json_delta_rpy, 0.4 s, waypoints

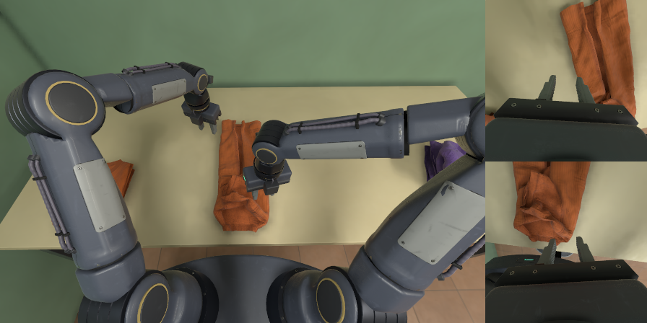R 329 -59 130, 1 0 -100, 25 -97 0, 40. L 582 122 131, 16 -5 -99, -39 -92 -1, 40. Base. Head 0 54. Camera 46 0 680, 58 0 -81, 0 -100 0

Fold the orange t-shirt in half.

{"right": {"position": {"x": -18.9, "y": -3.8, "z": -15.6}, "rotation": {"roll": -0.2, "pitch": -3.8, "yaw": 26.7}, "grip": 0.39}, "left": {"position": {"x": -99.8, "y": 10.1, "z": -10.4}, "rotation": {"roll": 3.0, "pitch": 0.6, "yaw": -20.9}, "grip": 0.39}, "head": {"pan": 0.0, "tilt": -0.1}}
